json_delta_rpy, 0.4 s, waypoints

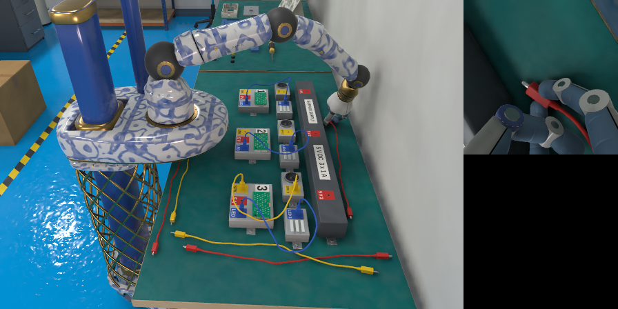R 598 244 15, -17 40 -90, 35 -83 -44, 18, tips 0 28 101, 11 0 145, -11 4 146. Base. Camera 309 -985 780, -5 79 -61, 100 6 -2

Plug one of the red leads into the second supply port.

{"arm": {"position": {"x": -0.2, "y": 0.5, "z": -1.5}, "rotation": {"roll": 0.1, "pitch": 0.0, "yaw": 0.0}, "grip": 0.02, "thumb": {"thumb_x": 0.0, "thumb_y": 0.0, "thumb_z": 1.0}, "index": {"index_x": -17.5, "index_y": -3.4, "index_z": -11.0}, "middle": {"middle_x": 15.8, "middle_y": -6.4, "middle_z": -11.1}}}
